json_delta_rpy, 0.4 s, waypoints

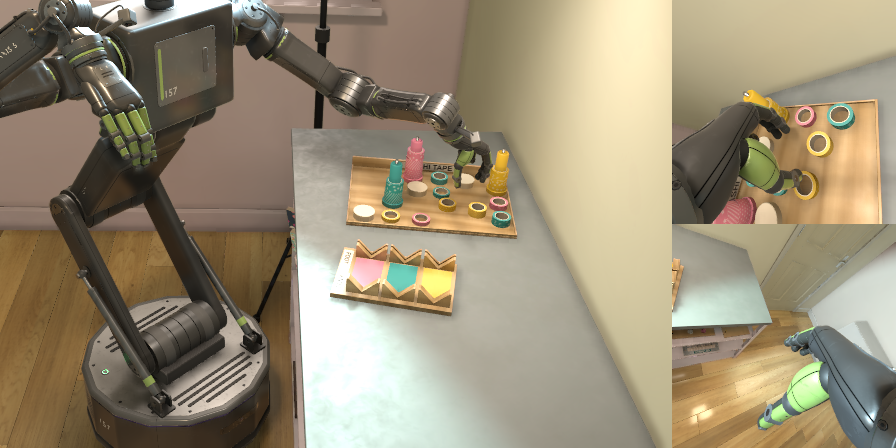R 375 -360 412, 0 0 -100, 100 0 0, 96, tips 15 -12 123, 21 106 124, 4 106 125, -13 107 122, -28 104 102. L 567 452 87, 0 0 -100, -29 -96 0, 53, tips 15 -13 124, 24 -81 125, 6 -81 126, -10 -40 66, -21 -39 59. Base. Camera 1393 -1064 1081, -52 65 -56, 75 65 5

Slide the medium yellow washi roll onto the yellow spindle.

{"right": {"position": {"x": -0.2, "y": -0.7, "z": -0.2}}, "left": {"position": {"x": 35.2, "y": -5.2, "z": -30.8}, "rotation": {"roll": 0.4, "pitch": -0.3, "yaw": 6.7}, "grip": 0.56, "thumb": {"thumb_x": 0.1, "thumb_y": -0.1, "thumb_z": 0.0}, "index": {"index_x": 0.1, "index_y": -0.8, "index_z": 0.0}, "ring": {"ring_x": -0.1, "ring_y": -0.7, "ring_z": -0.7}, "little": {"little_x": 0.3, "little_y": 0.0, "little_z": 0.0}}}
